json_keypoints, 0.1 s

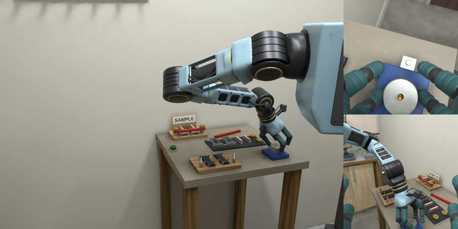R 337 -80 317, 7 100 -7, 100 -7 0, 112, tips 19 -66 131, 19 66 131, -19 66 131, -19 -66 131. L 401 112 49, 34 -41 -85, -77 -64 0, 36, tips 19 26 131, 19 -26 131, -19 -27 131, -19 27 131. Base. Camera -623 359 468, 94 15 -29, 15 -99 -2
{"right": {"points": [328.9, -199.5, 325.1, 271.5, -75.6, 316.6, 402.9, -84.6, 316.8], "thumb": [18.6, -65.8, 131.2], "index": [18.6, 65.7, 131.2], "middle": [-18.6, 65.7, 131.2], "ring": [-18.6, -65.7, 131.2]}, "left": {"points": [360.6, 161.2, 151.3, 379.6, 94.8, 49.3, 422.5, 130.1, 49.4], "thumb": [18.6, 26.0, 131.2], "index": [18.6, -25.8, 131.2], "middle": [-18.6, -26.6, 131.4], "ring": [-18.6, 26.7, 131.1]}, "base": [0.0, 0.0, 0.000]}

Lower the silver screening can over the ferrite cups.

{"right": {"points": [329.1, -199.6, 325.1, 271.7, -75.6, 316.5, 403.0, -84.7, 316.8]}, "left": {"points": [360.6, 161.3, 151.5, 377.4, 93.1, 49.5, 424.6, 132.1, 49.6], "thumb": [18.6, 30.0, 131.2], "index": [18.6, -29.8, 131.2], "middle": [-18.6, -21.6, 129.4], "ring": [-18.6, 22.1, 130.1]}}
